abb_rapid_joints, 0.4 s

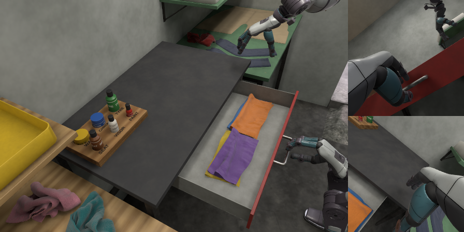R joints 78 65 -69 132 42 -71 60, 592 -210 949, 0 0 -100, 99 15 0, 119, tips 21 -13 152, 30 130 154, 5 131 155. L joints 25 53 -92 123 -98 -94 110, 313 150 782, 88 0 -47, -47 1 -88, 32, tips 21 -32 153, 30 -84 155, 6 -84 154. Torso joints 483. Base. Camera 352 871 1560, 41 -61 -68, -86 -50 -7
T_ROB_R: MoveAbsJ [78.2,65.0,-68.5,132.1,41.7,-71.5,60.1], vmax, fine, tool0;
T_ROB_R: g_MoveTo 119.0;
T_ROB_R: Set_thumb [21.0,-13.4,151.6];
T_ROB_R: Set_index [30.2,129.6,153.6];
T_ROB_R: Set_middle [5.3,130.7,154.9];
T_ROB_L: MoveAbsJ [24.9,53.2,-92.2,122.7,-97.5,-93.9,109.5], vmax, fine, tool0;
T_ROB_L: g_MoveTo 32.0;
T_ROB_L: Set_thumb [21.0,-31.8,152.9];
T_ROB_L: Set_index [29.8,-84.1,154.8];
T_ROB_L: Set_middle [5.8,-84.1,154.3];
Set_torso [482.9];
Set_base [0.0,0.0,0.0];

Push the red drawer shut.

T_ROB_R: Set_thumb [21.1,-13.3,152.3];
T_ROB_R: Set_index [30.1,128.8,153.8];
T_ROB_R: Set_middle [5.3,130.8,155.0];
T_ROB_L: MoveAbsJ [26.4,52.3,-92.0,121.4,-95.8,-93.7,110.0], vmax, fine, tool0;
T_ROB_L: g_MoveTo 32.1;
T_ROB_L: Set_thumb [20.9,-31.5,152.9];
T_ROB_L: Set_middle [5.9,-83.8,154.3];
